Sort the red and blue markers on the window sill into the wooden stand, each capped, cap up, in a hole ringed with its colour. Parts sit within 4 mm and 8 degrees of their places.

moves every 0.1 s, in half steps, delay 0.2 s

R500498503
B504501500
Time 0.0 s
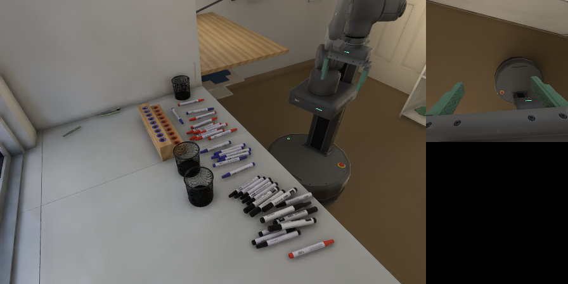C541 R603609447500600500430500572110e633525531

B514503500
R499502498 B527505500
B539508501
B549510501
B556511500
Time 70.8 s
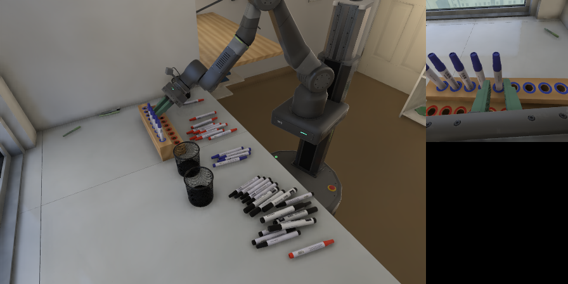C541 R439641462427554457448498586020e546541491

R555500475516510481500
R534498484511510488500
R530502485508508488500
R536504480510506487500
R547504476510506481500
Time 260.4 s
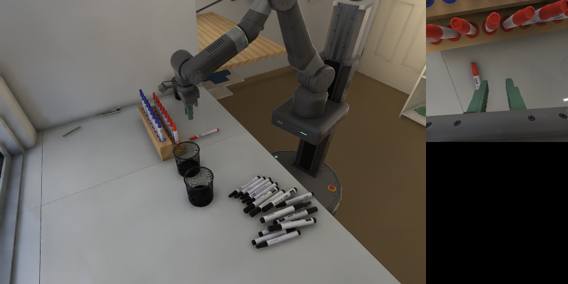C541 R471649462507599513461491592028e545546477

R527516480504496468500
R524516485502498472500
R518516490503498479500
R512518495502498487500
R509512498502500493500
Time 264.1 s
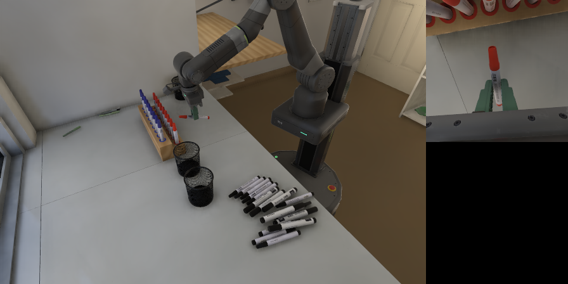C541 R473650468498600505464495593012e550541482

R464474528490504535500
R462476529492504533500
R461476531492504533500
R461478531490504535500
R460480534490504535500
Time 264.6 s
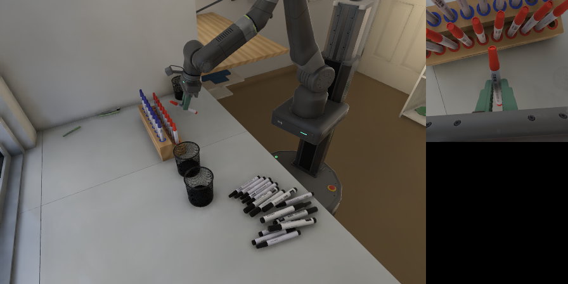C541 R461643476466594497470492595012e557535489

R459480535490504535500
R457480533490502535500
R456482535490502535500
R453486534487502534500
R453488534487500534500
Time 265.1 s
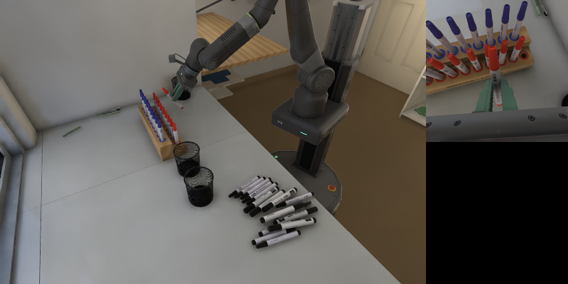C541 R449638486437577490476493597012e557534494

R452488536489500533500
R449492535489498533500
R448496534487498532500
R452502527486498527500
R459506519489496525500
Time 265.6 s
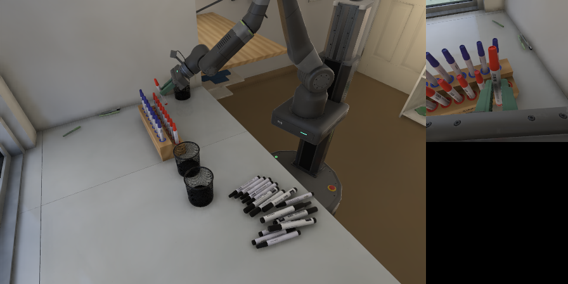C541 R435637495417553482477497597012e547540499

R469512510493496516500
R480514501496498508500
R490512498
R499508498
hold
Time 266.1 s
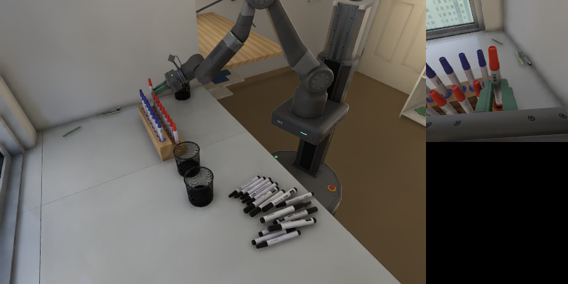C541 R426640498412540477474500597012e537546501

hold
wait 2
R503500500
R504502499
R504506499
R503508500
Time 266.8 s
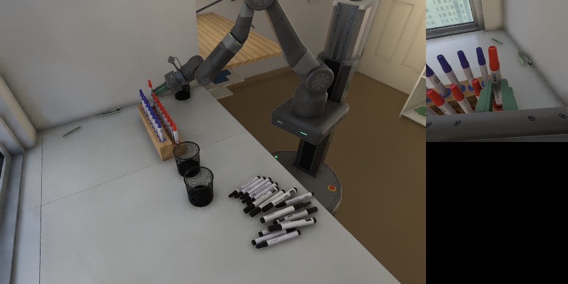C541 R427641497412541477475500597012e537547501

R503510500
R503508500
R503508500
R503508500
R503508500
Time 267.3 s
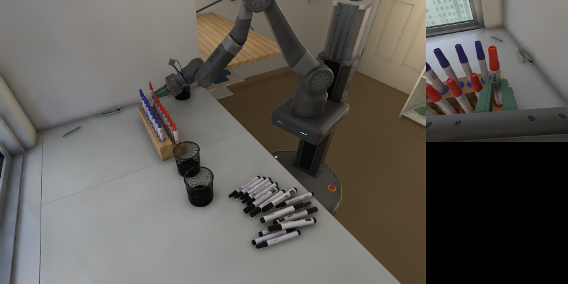C541 R427644497412541477475500597012e535548501

R503510500
R503510500
R503508500
R503508500
R503508500
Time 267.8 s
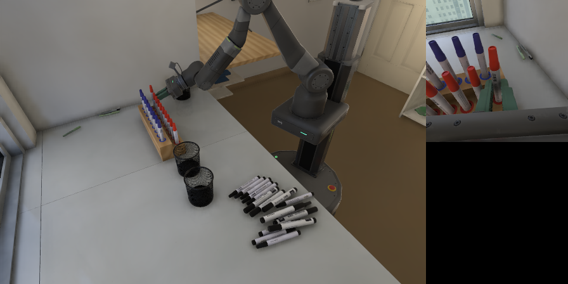C541 R427647498412541477475500597012e533550501

R502508499
R502510499
R503510500
R503508500
R503508500
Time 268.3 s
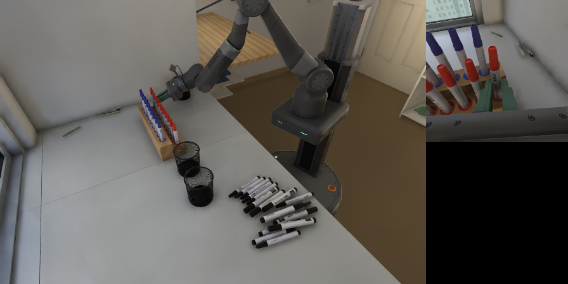C541 R427650497412541477475500597012e531552500

R503506500
hold
hold
R503498500498500501510
R503498500498500501508
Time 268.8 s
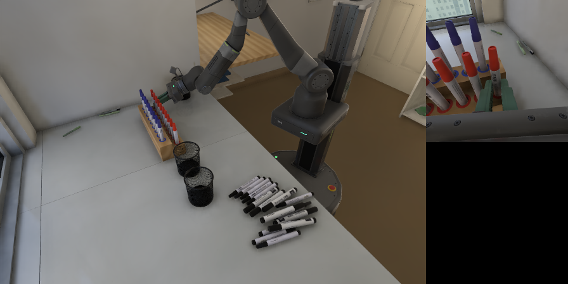C541 R427652497412540477474500597012e530553500

R503498500500500500500
hold
hold
hold
hold
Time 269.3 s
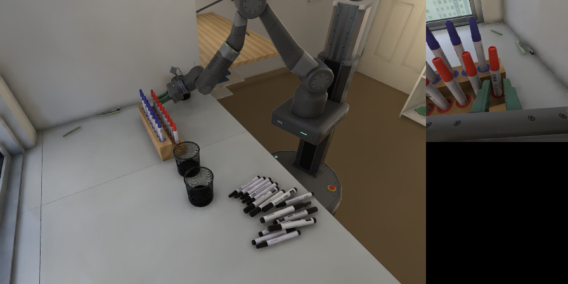C541 R427652498412540477474500597020e530553500

hold
R513488502
R525478505
R539468509
R547464512
R554462514
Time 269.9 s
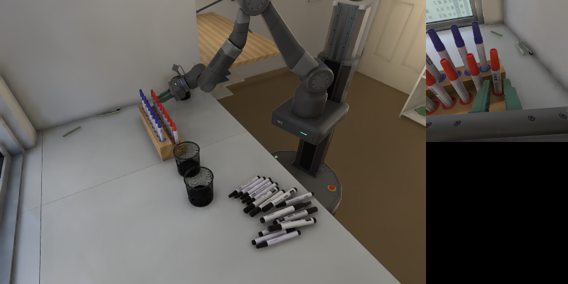C541 R431648499412540477475500597020e534549501

R558462513500500500530
R560464515
R558468516500500500540
R553476513500500500540
R545480509500500500540
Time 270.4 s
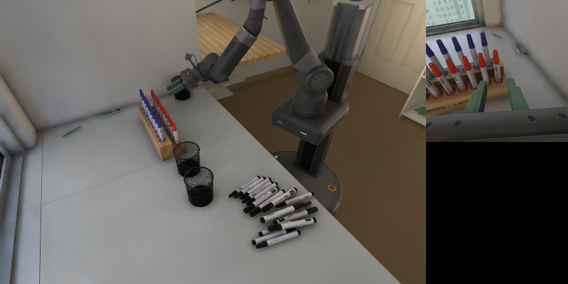C541 R447639503412540477475500597054e548538504

R534486506500500500537
R522492505
R511496504
hold
hold
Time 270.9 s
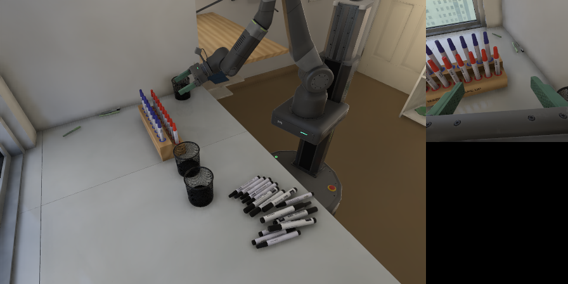C541 R455636505412540477475500597110e555535505

hold
hold
hold
hold
hold
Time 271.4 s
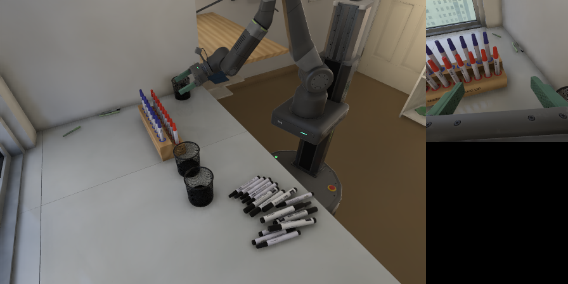C541 R455636505412540477475500597110e555535505

hold
hold
hold
hold
hold
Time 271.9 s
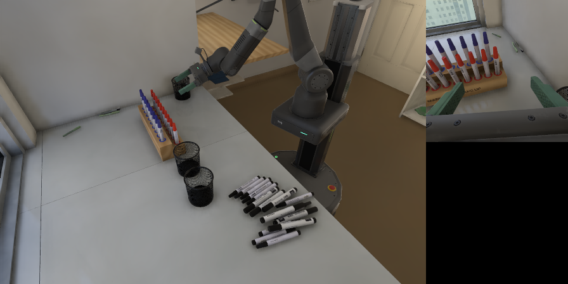C541 R455636505412540477475500597110e555535505

done
